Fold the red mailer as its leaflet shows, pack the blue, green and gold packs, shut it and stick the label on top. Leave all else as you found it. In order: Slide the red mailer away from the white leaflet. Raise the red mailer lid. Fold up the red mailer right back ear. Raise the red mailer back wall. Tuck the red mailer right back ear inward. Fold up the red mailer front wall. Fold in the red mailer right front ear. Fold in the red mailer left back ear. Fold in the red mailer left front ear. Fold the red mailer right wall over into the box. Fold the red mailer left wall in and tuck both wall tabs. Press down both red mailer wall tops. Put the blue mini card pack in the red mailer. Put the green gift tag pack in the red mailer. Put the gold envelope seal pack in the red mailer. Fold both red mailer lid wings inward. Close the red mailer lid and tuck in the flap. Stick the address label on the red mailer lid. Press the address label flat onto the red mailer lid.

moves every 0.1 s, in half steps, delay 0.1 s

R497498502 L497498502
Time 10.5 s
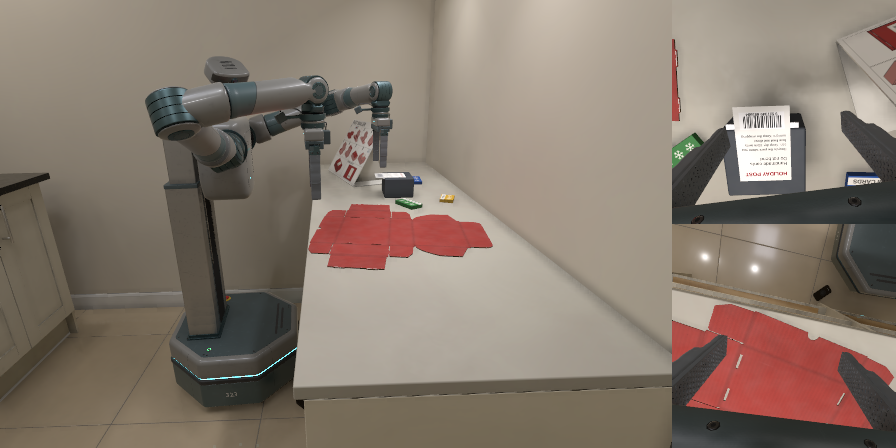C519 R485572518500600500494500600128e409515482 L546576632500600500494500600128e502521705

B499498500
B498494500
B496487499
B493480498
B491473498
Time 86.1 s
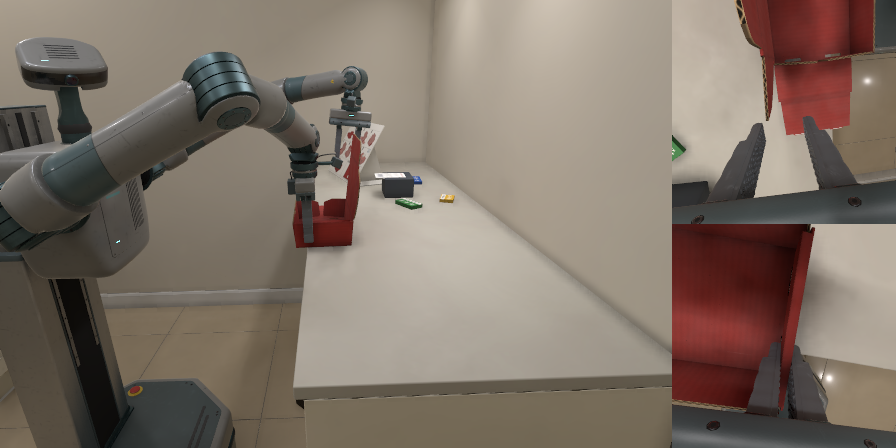C519 R481600497502600499503499400009e451504423 L508566573488599497401488491044e438512601

L412540528476434515493
L409540523473432514500
L409540520473430514494
L414542520472430515500
L422546515473430517494e402554586
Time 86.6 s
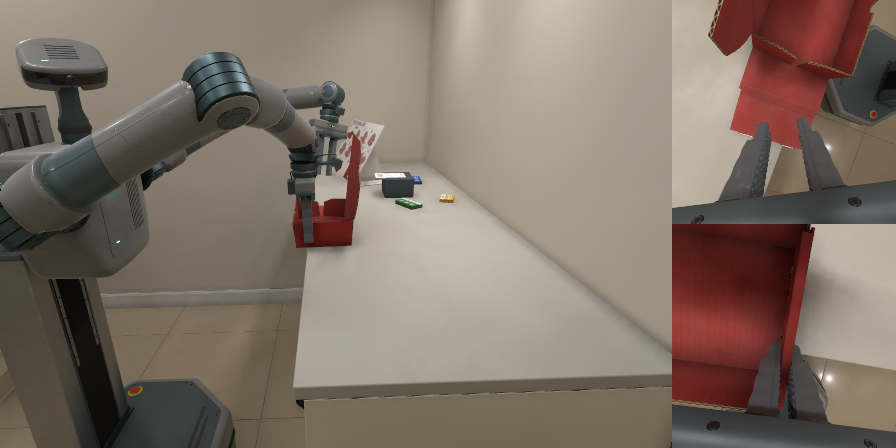C519 R481600497502600499503499400009e451504423 L489575580486595472418473449031e421520624

L432550511473432517500e403556576
L440554506474432516494e401558568
L447554505473430514500e398564563
L449556505473430514494
L450554507473430514500
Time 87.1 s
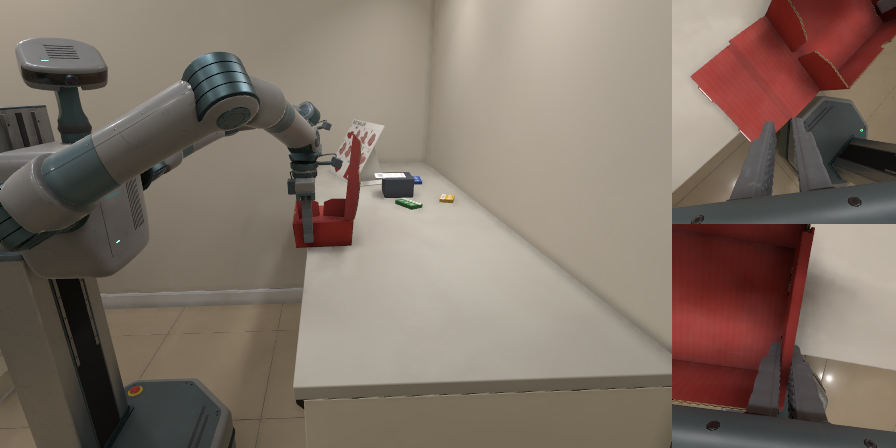C519 R481600497502600499503499400009e451504423 L475586582498586449457453423013e398533641

L451558509474432516496
L457564510476438515500
L467574511480450513491
L487592513487468506500
L502602515
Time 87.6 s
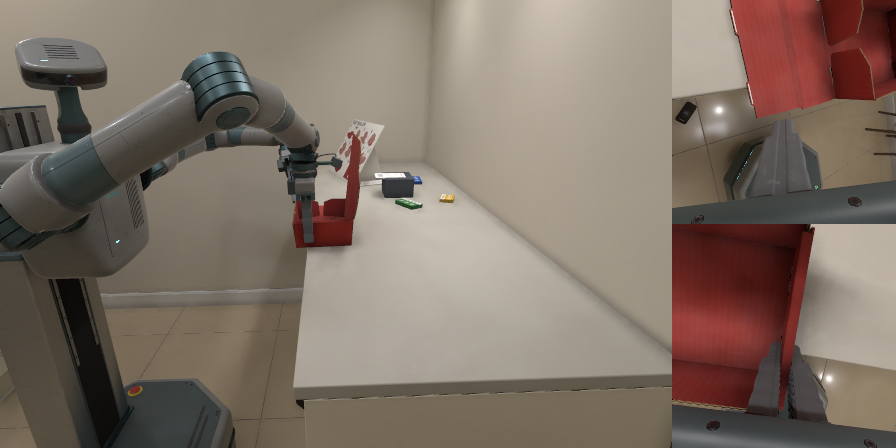C519 R481600497502600499503499400009e451504423 L466600585516576437500437423000e375548650

L508580509
L506542506
hold
L500500500
hold
L502498499
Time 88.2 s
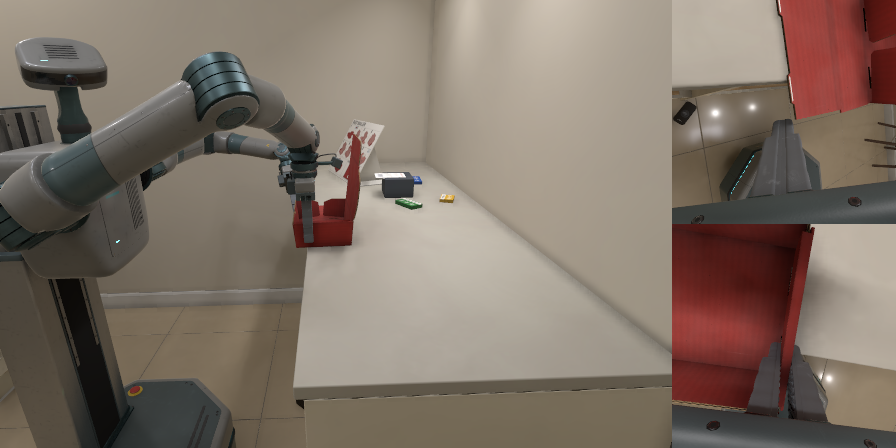C519 R481600497502600499503499400009e451504423 L467613587518576437502436424000e373552650

L519498500
L534494502
L537474503
L528448499
L515420493500500500500e511476495
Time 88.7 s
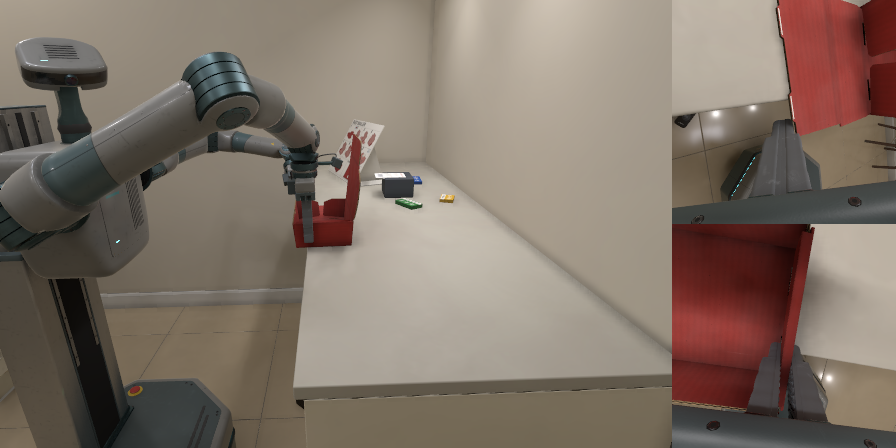C519 R481600497502600499503499400009e451504423 L472611587518576437503436423000e378550649

L507406481
L503402467
L502404457500500500525
L501410443499502503500
L503420432499504503540
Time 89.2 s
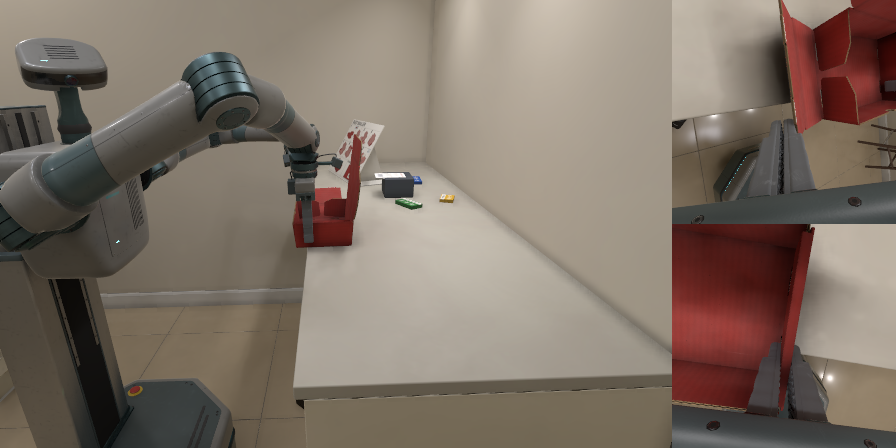C519 R481600497502600500502499400009e451504423 L473591582518576437503436423018e380545648

L508440420500506507531
L512458413499508510524e566450474
L515468409500508512500e570446469
L515476409501508509500
L514496407501506506500
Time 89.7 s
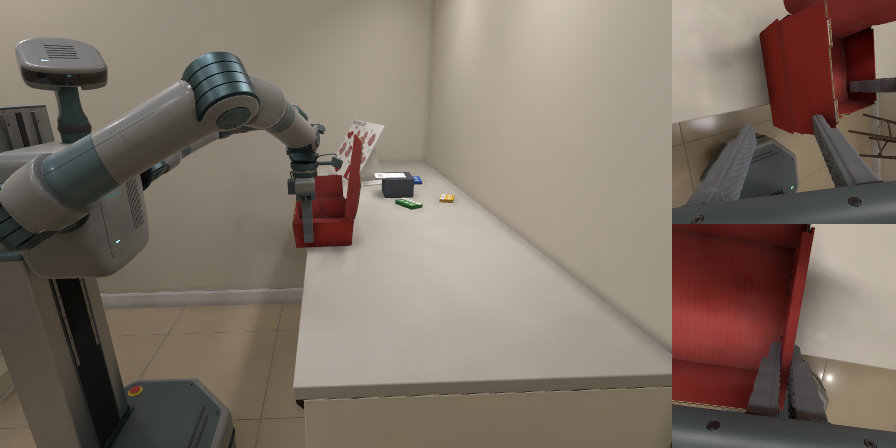C519 R481600497501600499503499400009e451504423 L475581567511577437503436423066e391536644

L513518410503504505500
L511536430515504505500
L511542456529502506490
L508542479541502505500e560444452
L506538491544500503500e554442450
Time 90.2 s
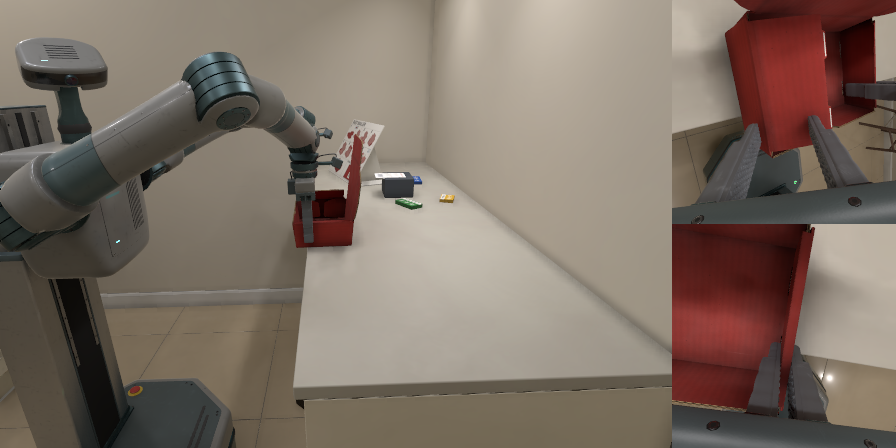C519 R481600497501600499503499400009e451504423 L478585550504584445503445416056e405528637

L506524499532500502500e536458464
Le518476480
hold
hold
hold
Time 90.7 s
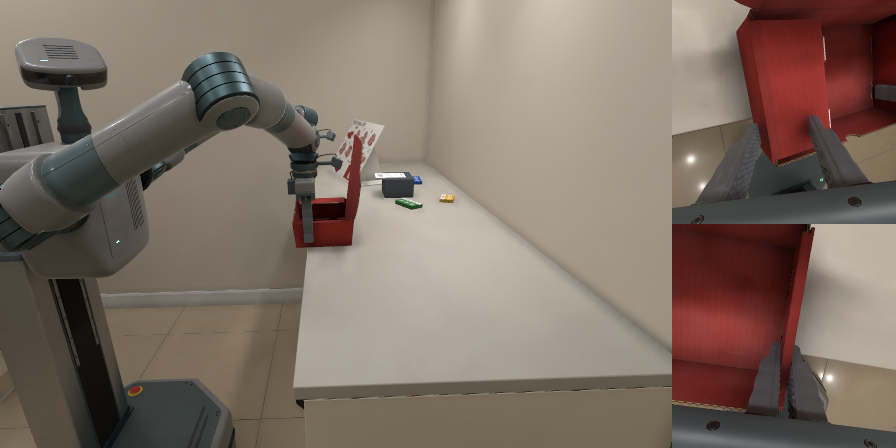C519 R481600497502600499503499400009e451504423 L479589549503592460503460408056e412520630

L502516499516500500500
L504532500531502500497
L504546500540502501500
L504550502540502501493e554474446
L500542504533500501500e545488458
